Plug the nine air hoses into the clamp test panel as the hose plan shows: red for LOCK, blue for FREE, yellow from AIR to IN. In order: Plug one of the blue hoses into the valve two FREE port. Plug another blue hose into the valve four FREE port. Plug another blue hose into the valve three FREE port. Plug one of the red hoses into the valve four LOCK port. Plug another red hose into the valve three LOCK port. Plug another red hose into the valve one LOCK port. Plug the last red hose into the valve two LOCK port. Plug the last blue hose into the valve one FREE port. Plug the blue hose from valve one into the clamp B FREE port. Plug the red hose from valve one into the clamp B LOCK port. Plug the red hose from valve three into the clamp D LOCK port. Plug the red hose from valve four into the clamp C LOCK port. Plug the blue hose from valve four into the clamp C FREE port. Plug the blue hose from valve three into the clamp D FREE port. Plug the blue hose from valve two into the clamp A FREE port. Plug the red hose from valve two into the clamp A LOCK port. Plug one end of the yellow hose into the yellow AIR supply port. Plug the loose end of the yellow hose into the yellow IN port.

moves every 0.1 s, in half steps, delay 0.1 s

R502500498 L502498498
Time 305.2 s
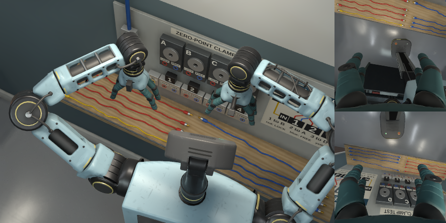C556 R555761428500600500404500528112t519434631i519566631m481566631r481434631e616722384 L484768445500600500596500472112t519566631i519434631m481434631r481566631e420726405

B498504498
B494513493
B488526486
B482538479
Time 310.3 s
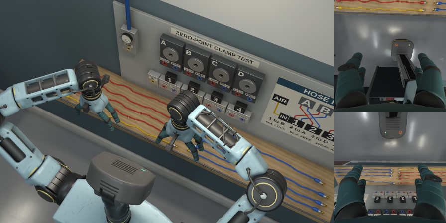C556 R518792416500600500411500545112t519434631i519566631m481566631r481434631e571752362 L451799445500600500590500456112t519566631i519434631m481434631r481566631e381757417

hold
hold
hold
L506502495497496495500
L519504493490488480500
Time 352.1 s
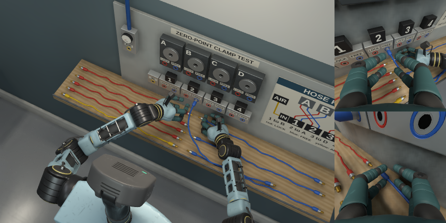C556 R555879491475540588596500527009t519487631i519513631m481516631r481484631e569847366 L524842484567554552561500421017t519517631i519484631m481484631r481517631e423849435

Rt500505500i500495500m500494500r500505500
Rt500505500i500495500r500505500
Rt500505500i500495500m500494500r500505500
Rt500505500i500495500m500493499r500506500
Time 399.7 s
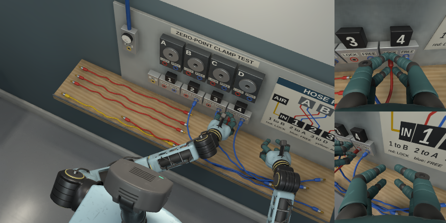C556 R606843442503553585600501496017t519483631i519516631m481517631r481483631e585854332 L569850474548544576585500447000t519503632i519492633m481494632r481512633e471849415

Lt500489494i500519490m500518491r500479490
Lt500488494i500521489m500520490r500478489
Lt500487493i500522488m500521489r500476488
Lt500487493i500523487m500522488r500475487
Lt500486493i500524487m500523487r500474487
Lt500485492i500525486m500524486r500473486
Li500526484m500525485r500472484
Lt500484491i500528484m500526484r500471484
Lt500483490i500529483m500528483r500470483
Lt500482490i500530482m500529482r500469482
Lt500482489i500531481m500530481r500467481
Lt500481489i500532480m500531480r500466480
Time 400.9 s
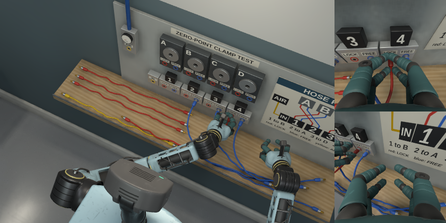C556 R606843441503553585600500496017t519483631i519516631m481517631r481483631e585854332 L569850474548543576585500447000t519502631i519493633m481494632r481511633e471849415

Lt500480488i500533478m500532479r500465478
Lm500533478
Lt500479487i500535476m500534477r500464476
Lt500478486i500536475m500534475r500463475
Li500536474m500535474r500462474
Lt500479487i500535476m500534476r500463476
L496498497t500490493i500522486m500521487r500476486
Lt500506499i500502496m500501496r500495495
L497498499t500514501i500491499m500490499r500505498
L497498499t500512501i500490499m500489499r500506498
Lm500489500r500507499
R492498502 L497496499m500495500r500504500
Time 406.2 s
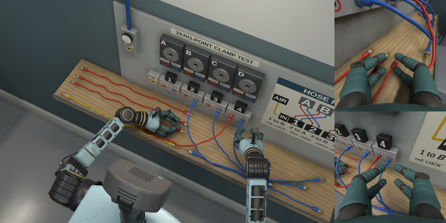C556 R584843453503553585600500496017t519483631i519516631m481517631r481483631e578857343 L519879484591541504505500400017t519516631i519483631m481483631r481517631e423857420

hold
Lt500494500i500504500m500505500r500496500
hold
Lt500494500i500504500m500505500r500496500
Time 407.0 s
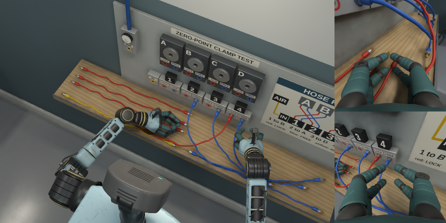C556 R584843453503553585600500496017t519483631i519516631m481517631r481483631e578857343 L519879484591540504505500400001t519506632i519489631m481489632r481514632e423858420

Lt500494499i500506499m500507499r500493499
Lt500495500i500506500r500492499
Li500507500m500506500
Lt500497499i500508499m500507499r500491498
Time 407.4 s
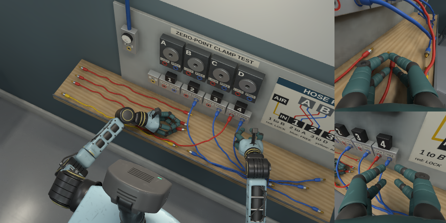C556 R584843453503553585600500496017t519483631i519516631m481517631r481483631e578857343 L519879484591540504505500400000t519503632i519491633m481493632r481513633e423858420

Li500509498m500505499r500492498
Lt500489494i500518491m500515492r500482492
Lt500477486i500533478m500531479r500465479
L501500497t500468476i500544461m500543462r500453462
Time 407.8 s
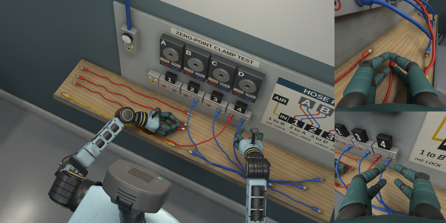C556 R584843453503553585600500496017t519483631i519516631m481517631r481483631e578857343 L519879484591540504505500400000t519503632i519493633m481494633r481513633e423858420

L498494496t500466473i500546456m500545457r500451457
L489482496t500467474
L477470498t500468475
L458456501500498500500
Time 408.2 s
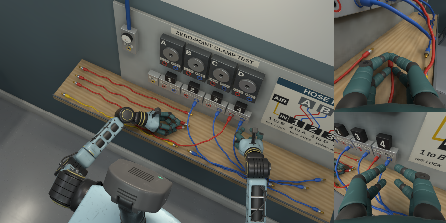C556 R584843453503553585600500496017t519483631i519516631m481517631r481483631e578857343 L518878484591541504505500400000t519502631i519493633m481495632r481512633e422858420

L445448503500494500500
L446428500500486500500
L459412494499478498500
L486394485500470496500
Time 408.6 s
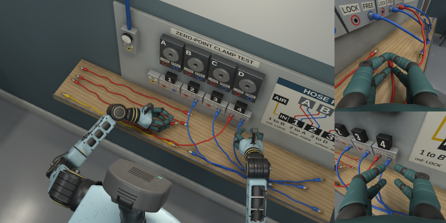C556 R584843453503553585600500496017t519483631i519516631m481517631r481483631e578857343 L510869484591541509510500400000t519502631i519493633m481495632r481512633e415856419

L515388477503466492500
L550394471503466492500
L579410470503470492500
L607434472500474496500
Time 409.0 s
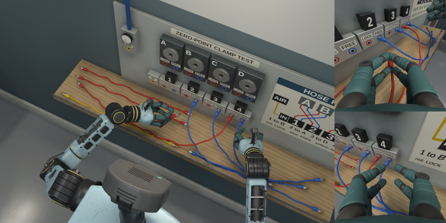C556 R584843453503553585600500496017t519483631i519516631m481517631r481483631e578857343 L513852481589539526528501404000t519502631i519493633m481495632r481512633e410855417

L619460474498478501500
L620482476497480504500
L606496481498478505500
L580504485498470505500
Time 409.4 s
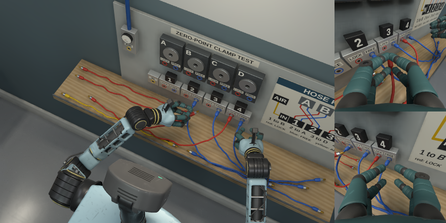C556 R584843453503553585600500496017t519483631i519516631m481517631r481483631e578857343 L532846478585539536540500408000t519502631i519493633m481495632r481512633e425858420

L551508490499462503500
L530510494501454502500
L519512497500452500500
L514514497500450500500
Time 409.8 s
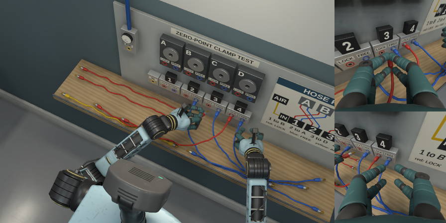C556 R584843453503553585600500496017t519483631i519516631m481517631r481483631e578857343 L541847477575541553558500418000t519502631i519493633m481495632r481512633e440861416

L512514501500450500500
L512516501501450502500
L511512499501454502500e563498460
L508512498501462502500e551496472
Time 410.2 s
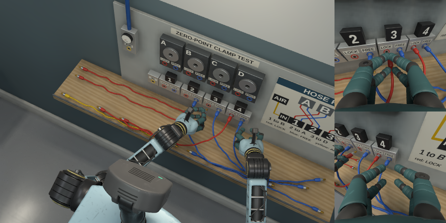C556 R584843453503553585600500496017t519483631i519516631m481517631r481483631e578857343 L543849478558540571578500437000t519502631i519493633m481495632r481511633e451863407

L505508497500472500500
hold
hold
hold
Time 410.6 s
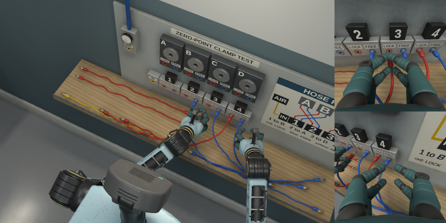C556 R584843453503553585600500496017t519483631i519516631m481517631r481483631e578857343 L544850478546540579586500449000t519502631i519493633m481495632r481511633e457863403

hold
hold
L497500499
hold
hold
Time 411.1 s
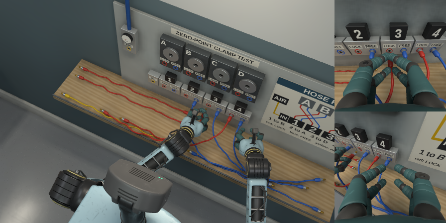C556 R584843453503553585600500496017t519483631i519516631m481517631r481483631e578857343 L544850478546540579586500450000t519502631i519493633m481495632r481511633e458863403

hold
hold
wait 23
L500498509502508499500
L502498517505514497500
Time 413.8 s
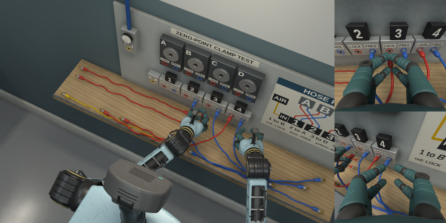C556 R584843453503553585600500496017t519483631i519516631m481517631r481483631e578857343 L544850478546540579586500450000t519502631i519493633m481495632r481511633e458863403

L504498521505514497500
L504498518
L504498513
L504498512
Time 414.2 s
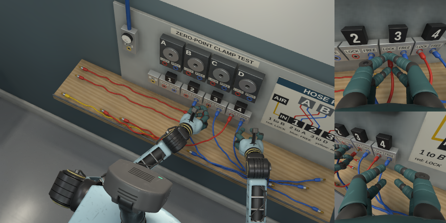C556 R584843453503553585600500496017t519483631i519516631m481517631r481483631e578857343 L545850481552538577583500444000t519502631i519493633m481495632r481511633e456862406

L503498510
L503500510
hold
R497498499 L500498504
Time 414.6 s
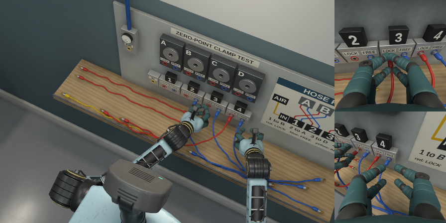C556 R584843453503553585600500496017t519483631i519516631m481517631r481483631e578857343 L545850483552538577583500444000t519502631i519493633m481495632r481511633e456862407

hold
hold
hold
L503500510
L506500517
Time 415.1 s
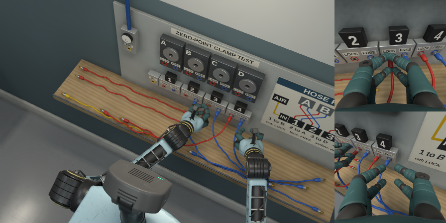C556 R584843453503553585600500496017t519483631i519516631m481517631r481483631e578857343 L546850483552538576583500444000t519502631i519493633m481495632r481511633e457861407

L510502524
L509502527
L509502527m500544458
L509502527t500471479i500543462m500541464r500455464
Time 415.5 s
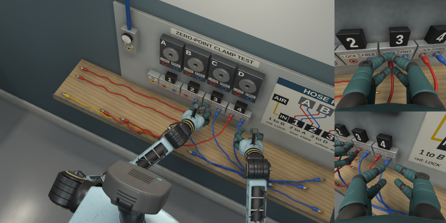C556 R584842452503553585600500496017t519483631i519516631m481517631r481483631e578857343 L547850485552539576583500444000t519502631i519493633m481495632r481511633e458860408

L508502525t500474482i500540468m500538470r500459470
Lt500477485i500536474m500534475r500463475
L501502506t500480489i500531480m500529481r500468481
L496500497t500484492i500525485m500523486r500473486
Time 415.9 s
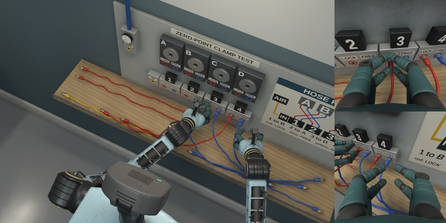C556 R584842452503553585600500496017t519483631i519516631m481517631r481483631e578857343 L547850486552539576582500443000t519502631i519493633m481495632r481512632e459860409

L495498489t500488494i500520489m500518490r500479490
L492498484t500492496i500513493m500511494r500486494e487508493
Li500514493m500512494r500485494
Lt500491495i500516492m500514493r500484493
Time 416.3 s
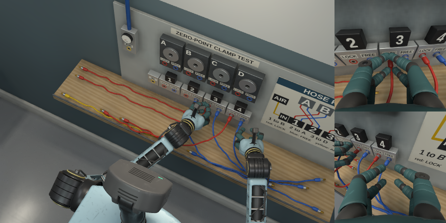C556 R584843453503553585600501496017t519483631i519516631m481517631r481483631e578857343 L547850485552539576583500444000t519502632i519492633m481493632r481512633e458861408

L494496492t500490495i500517492m500515493r500482493
Lt500489495i500519491m500517492r500481492
Lt500488494i500520490m500518491r500480491
L495498494t500487494i500521489m500519490r500479490
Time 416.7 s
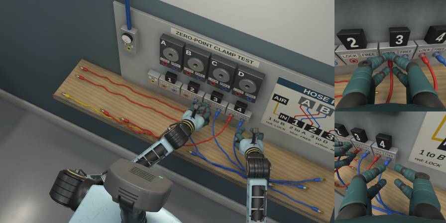C556 R584843453503553585600500496017t519483631i519516631m481517631r481483631e578857343 L546850485552538577583500444000t519502632i519492633m481493632r481511633e457861408

Lt500487493i500522488m500521489r500478489
Lt500486493i500524487m500522488r500476488
Lt500485492i500525486m500523487r500475487
Li500526485m500524486r500474486
Lt500484491i500527484m500525485r500473485
Lt500483490i500528483m500526484r500472484
Lt500482490i500529483m500527484r500471484
Lt500482489i500530481m500528482r500470482
Lt500481488i500531480m500529481r500469481
Lt500480488i500532479m500530480r500468480
Lt500480488i500533478m500531479r500467479
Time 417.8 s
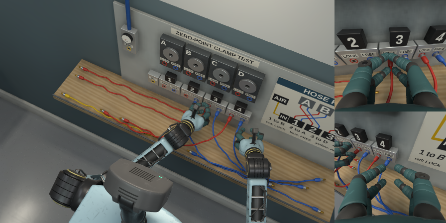C556 R584843453503553585600500496017t519483631i519516631m481517631r481483631e578857343 L546850485552538577583500444000t519501631i519492633m481493632r481511633e457861408

Lt500479487i500534477m500532478r500466478
Li500535476m500533477r500465477
Lt500478486i500536475m500534476r500464476
Lt500477485i500537474m500535475r500463475
Li500538473m500536474r500462474
Lt500476484i500539472m500537473r500461473
Lt500475483i500540470m500538471r500460471
Li500540469m500538470r500460470
Lt500476483i500539470m500537471r500461471
L496498497t500487491i500527482m500525483r500472483
Lt500505498i500506494m500504495r500492494
L497498499t500515500i500492498m500491499r500505498
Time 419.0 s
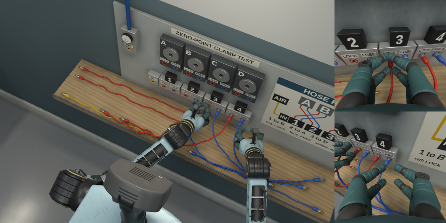C556 R584843453503553585600500496017t519483631i519516631m481517631r481483631e578857343 L546850485552538577583500444000t519502630i519492632m481493632r481511633e457861408

L497498499m500489499r500506498
Li500491501m500489500r500507499
L497498499t500504501m500494500r500504500
L497496499m500499500
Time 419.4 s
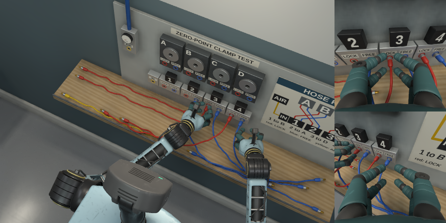C556 R584843453503553585600500496017t519483631i519516631m481517631r481483631e578857343 L546850485552538577583500444015t519516631i519485631m481483631r481516631e457861408

R495500503 L496490497
R483498506 L494478492r500499500
R463498516 L484472490500504500500
R435498530 L467470492498510501500
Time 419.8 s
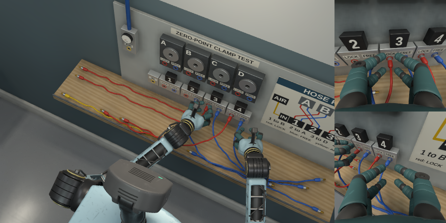C556 R583843453503553585600500496017t519483631i519516631m481517631r481483631e578857344 L546848484552538577583500444017t519517631i519484631m481483631r481517631e457861408

R410498544 L444476499498520501500
R391498554 L419482504498530501500
R379498558 L400494510496538502500e384506535
R376498560 L394506515496544502500
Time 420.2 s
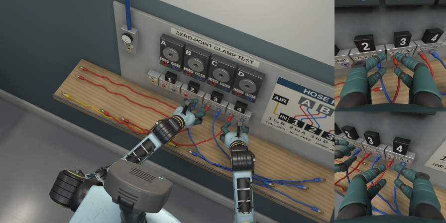C556 R569843461503553585600500496017t519483631i519516631m481517631r481483631e573858351 L537845484560539570576500435017t519516631i519484631m481483631r481516631e451862410

R386496554 L403516517496542502500
R422496536 L435512512498530501500
R460496518
hold
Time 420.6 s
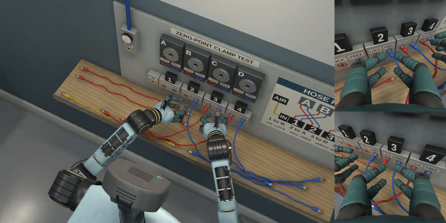C556 R552843469504553585600500496017t519483631i519516631m481517631r481483631e564858361 L523847486573541555561500421017t519516631i519483631m481483631r481516631e431861415

hold
hold
R465500515e489494519 L475526512500514500500
R435500530e472490534 L451550527501530502500
